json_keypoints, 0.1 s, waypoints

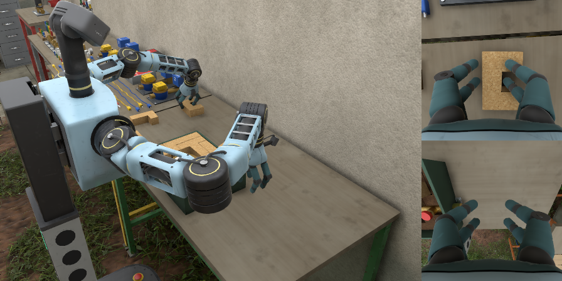R 402 -329 958, 0 0 -100, -1 -100 0, 44, tips 19 -31 131, 19 30 131, -19 30 131, -19 -31 131. L 618 442 846, 3 42 -91, 100 -7 0, 43, tips 19 29 131, 19 -30 131, -19 -30 131, -19 30 131. Base. Camera -166 -1022 1660, 45 72 -53, 84 -55 -3
{"right": {"points": [402.0, -328.7, 1078.2, 402.0, -296.5, 958.2, 401.5, -361.0, 958.3], "thumb": [18.8, -30.6, 131.3], "index": [18.6, 30.0, 130.8], "middle": [-18.6, 30.1, 130.6], "ring": [-18.6, -30.5, 131.2]}, "left": {"points": [614.7, 391.0, 955.3, 649.3, 439.4, 846.4, 586.3, 443.6, 846.6], "thumb": [18.6, 29.4, 131.3], "index": [18.6, -29.9, 131.4], "middle": [-18.6, -29.6, 131.4], "ring": [-18.6, 29.6, 131.3]}, "base": [0.0, 0.0, 0.000]}

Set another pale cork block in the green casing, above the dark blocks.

{"right": {"points": [402.0, -329.7, 1077.8, 401.6, -297.3, 957.8, 401.7, -361.9, 957.7], "index": [18.6, 29.7, 130.8], "middle": [-18.6, 28.7, 130.7], "ring": [-18.6, -29.9, 130.3]}, "left": {"points": [614.6, 392.3, 955.7, 642.7, 440.5, 846.6, 592.4, 443.6, 846.6], "thumb": [18.6, 25.4, 131.3], "index": [18.6, -25.9, 131.4], "middle": [-18.6, -25.6, 131.4], "ring": [-18.6, 25.6, 131.3]}, "base": [-0.6, 0.0, 0.000]}
